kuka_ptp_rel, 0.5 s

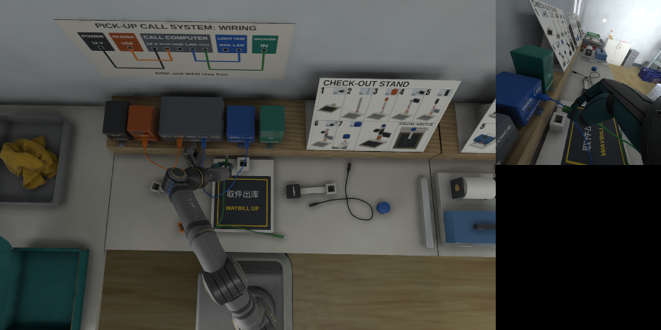R joints -29 27 3 90 -49 80 163, 522 97 203, 53 -13 -84, -24 -97 0, 0, tips 14 31 104, 16 48 105, 5 38 52. Torso joints 521. Base. Camera 272 22 1314, 22 0 -98, 1 -100 0

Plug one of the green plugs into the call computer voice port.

PTP_REL {A1 0.03, A2 11.45, A3 -0.23, A4 -8.98, A5 -3.85, A6 -7.24, A7 -3.26}
